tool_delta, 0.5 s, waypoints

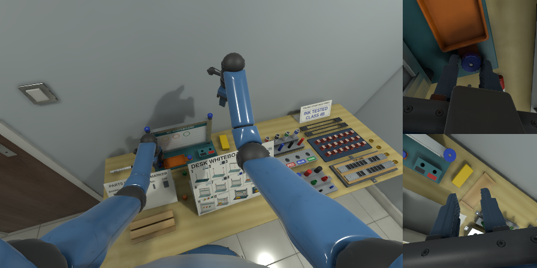R 106 523 612, 0 96 29, 48 -26 84, 33. L -248 879 477, 0 100 0, -19 0 -98, 33. Base. Head 0 52. Camera 918, 0 78 62, 100 0 0

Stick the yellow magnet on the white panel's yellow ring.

R500500500 L503506500499499387500 B500500500 E500500
